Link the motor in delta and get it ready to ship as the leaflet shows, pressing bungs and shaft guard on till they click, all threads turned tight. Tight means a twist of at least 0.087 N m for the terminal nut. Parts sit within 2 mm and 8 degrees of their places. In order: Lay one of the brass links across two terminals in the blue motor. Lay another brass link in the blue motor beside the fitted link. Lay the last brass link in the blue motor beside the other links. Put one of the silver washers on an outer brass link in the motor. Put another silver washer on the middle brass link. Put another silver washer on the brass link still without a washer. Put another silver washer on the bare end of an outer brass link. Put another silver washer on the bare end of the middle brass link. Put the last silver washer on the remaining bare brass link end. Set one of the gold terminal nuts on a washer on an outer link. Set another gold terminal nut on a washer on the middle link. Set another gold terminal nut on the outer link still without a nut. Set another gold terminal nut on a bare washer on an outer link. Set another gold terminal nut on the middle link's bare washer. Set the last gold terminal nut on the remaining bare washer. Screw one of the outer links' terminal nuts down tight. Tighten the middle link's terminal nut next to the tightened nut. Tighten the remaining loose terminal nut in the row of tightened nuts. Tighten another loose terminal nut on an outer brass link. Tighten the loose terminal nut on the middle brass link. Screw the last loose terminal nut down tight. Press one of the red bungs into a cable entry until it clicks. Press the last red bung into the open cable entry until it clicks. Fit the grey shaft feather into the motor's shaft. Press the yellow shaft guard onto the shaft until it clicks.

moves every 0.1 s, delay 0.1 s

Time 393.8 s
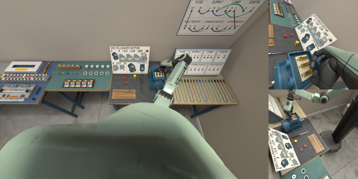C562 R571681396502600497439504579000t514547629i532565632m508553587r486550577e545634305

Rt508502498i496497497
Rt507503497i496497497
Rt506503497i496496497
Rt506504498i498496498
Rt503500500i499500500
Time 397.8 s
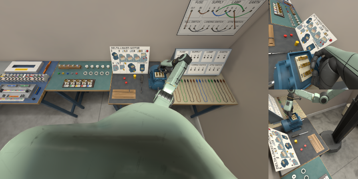C562 R571681396503600497439504579000t515545629i531565632m508553587r486550577e545634305

Rt507503497i496497497
Ri497497498
Rt505504498
Rt503500500i499501500
Rt502497500i499504500
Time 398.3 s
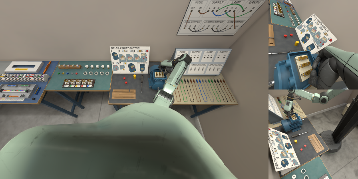C562 R571681396502600497439504579000t522544628i525567631m508553587r486550577e545634305

Rt501495500i499505500
Rt498496500i502504500
R500500500t493499500i506501500
Rt489503500i509497500
Rt489506500i508495500
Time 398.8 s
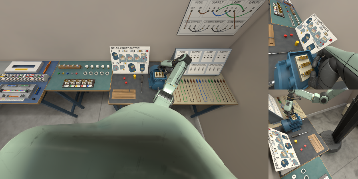C562 R570681396502600497439504579003t519540628i529571631m508553587r486550577e545634305

Rt494506500i504495500
Rt500506499i500494499
Rt505506498i497494498
Rt506506498i496494498
Rt505503500
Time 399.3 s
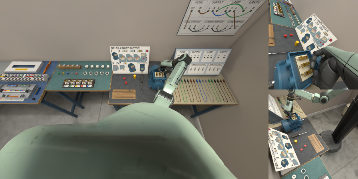C562 R570681396502600497439504579000t513548628i533563630m508553587r486550577e545634305

Rt505502499i497497498
Rt506502499i497497498
Rt506502498i496497497
Rt507502498i496497498
Rt507503497i496497497
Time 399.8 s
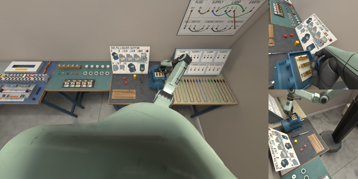C562 R570681396502600497439504579000t516545629i530566631m508553587r486550577e545634305

Rt507504498i497497498
Rt506504498i498496498
Ri499496498
Rt502498500i499502500
Rt501495499i499505499
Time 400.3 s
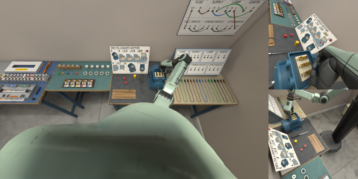C562 R571681396502600497439504579000t522544629i525567631m508553587r486550577e545634305

Rt499495500i500505500
Rt495497500i504503500
Rt491502500i508498500
Rt489505500i510495500
Rt492506500i506495500
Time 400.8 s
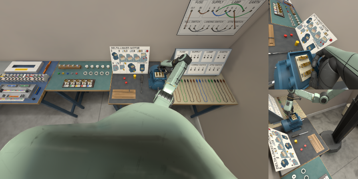C562 R570681396502600497439504579002t516540628i531570631m508553587r486550577e545634305

Rt498506500i502495500
Rt503506499i497494499
Rt506506498i496493498
Rt505504499i496496498
Rt505503499
